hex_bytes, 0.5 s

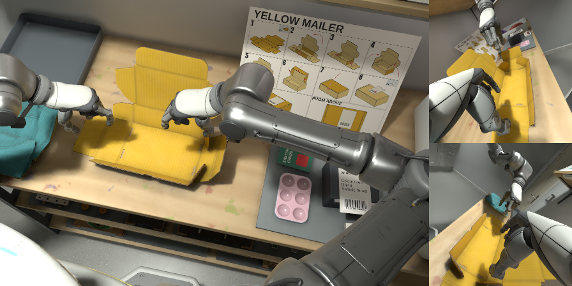R -48 788 419, -9 100 3, -97 -9 24, 57, tips 11 6 134, 20 102 136, 6 57 115, -11 44 71. L -284 831 448, 8 99 -8, -96 5 -27, 43, tips 12 -10 132, 17 -92 133, 7 -47 80, -11 -44 71. Base. Camera 969, 2 90 44, 100 -2 0

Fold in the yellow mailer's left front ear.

8008008008008008000007F77B97E88298327F280B97182A80080080080080080080080080094E800800800800800800800800800800800800800800800
